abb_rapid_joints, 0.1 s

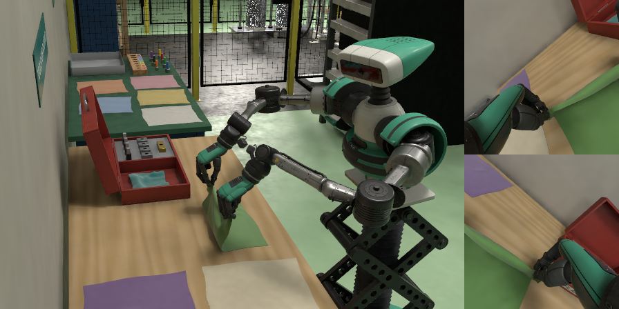R joints 89 42 -81 102 -129 76 -117, 583 -114 115, 0 0 -100, 100 -1 0, 0, tips 15 36 126, 23 48 125, 6 48 125, -10 43 56, -22 42 51. L joints 84 43 -75 103 49 -77 60, 578 115 118, 0 0 -100, -100 2 0, 0, tips 21 -44 124, 22 -56 127, 5 -35 117, -10 -43 56, -22 -42 51. Torso joints 228. Base. Camera 978 1469 951, -26 -87 -41, -96 28 2
T_ROB_R: MoveAbsJ [89.2,41.9,-81.5,101.8,-128.6,75.6,-117.2], vmax, fine, tool0;
T_ROB_R: g_MoveTo 0.0;
T_ROB_R: Set_thumb [15.5,36.3,125.7];
T_ROB_R: Set_index [22.8,48.4,125.1];
T_ROB_R: Set_middle [6.0,48.1,124.9];
T_ROB_R: Set_ring [-10.4,42.6,55.9];
T_ROB_R: Set_little [-21.9,41.8,51.1];
T_ROB_L: MoveAbsJ [84.0,42.5,-75.1,103.5,49.5,-77.4,59.5], vmax, fine, tool0;
T_ROB_L: g_MoveTo 0.0;
T_ROB_L: Set_thumb [20.6,-44.2,123.7];
T_ROB_L: Set_index [21.5,-55.6,126.8];
T_ROB_L: Set_middle [4.7,-35.0,117.1];
T_ROB_L: Set_ring [-9.9,-43.2,56.1];
T_ROB_L: Set_little [-21.7,-41.9,51.0];
Set_torso [228.0];
Set_base [0.0,0.0,0.0];

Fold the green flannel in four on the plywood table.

T_ROB_R: MoveAbsJ [87.9,44.2,-82.3,106.5,-130.2,75.6,-115.2], vmax, fine, tool0;
T_ROB_R: g_MoveTo 0.6;
T_ROB_R: Set_thumb [19.4,72.3,108.7];
T_ROB_R: Set_index [18.9,32.7,117.9];
T_ROB_R: Set_middle [4.7,34.3,116.0];
T_ROB_R: Set_ring [-10.7,43.0,55.7];
T_ROB_R: Set_little [-21.4,41.8,51.2];
T_ROB_L: MoveAbsJ [82.0,44.6,-75.4,108.4,47.9,-78.5,63.4], vmax, fine, tool0;
T_ROB_L: Set_thumb [19.6,-72.3,108.6];
T_ROB_L: Set_index [19.3,-34.3,117.5];
T_ROB_L: Set_middle [4.5,-34.2,117.4];
T_ROB_L: Set_ring [-10.0,-43.4,56.0];
T_ROB_L: Set_little [-21.0,-41.0,51.7];
